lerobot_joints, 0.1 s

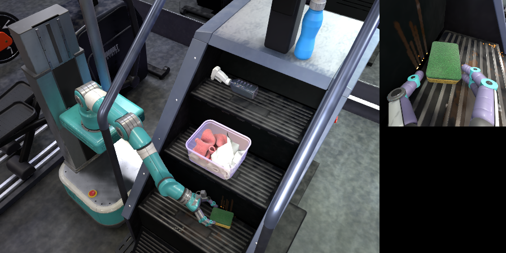R joints 7 76 61 108 30 -60, 735 12 21, 79 31 -52, 43 -89 13, 68, tips 0 -42 122, 10 40 123, -10 41 123. Torso joints 329. Camera 1078 -529 1252, -43 51 -74, 76 65 0
{"j1.pos": 6.7, "j2.pos": 75.7, "j3.pos": 61.2, "j4.pos": 108.0, "j5.pos": 30.5, "j6.pos": -60.3, "grip.pos": 64, "thumb_x.pos": 0.0, "thumb_y.pos": -41.9, "thumb_z.pos": 121.9, "index_x.pos": 9.7, "index_y.pos": 39.6, "index_z.pos": 123.1, "middle_x.pos": -9.7, "middle_y.pos": 40.9, "middle_z.pos": 122.9, "t1.pos": 328.6}

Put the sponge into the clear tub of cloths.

{"j1.pos": 5.9, "j2.pos": 77.8, "j3.pos": 52.2, "j4.pos": 84.7, "j5.pos": 25.9, "j6.pos": -33.4, "grip.pos": 64, "thumb_x.pos": 0.0, "thumb_y.pos": -41.9, "thumb_z.pos": 122.0, "index_x.pos": 9.7, "index_y.pos": 39.5, "index_z.pos": 122.8, "middle_x.pos": -9.7, "middle_y.pos": 40.0, "middle_z.pos": 122.9, "t1.pos": 328.6}
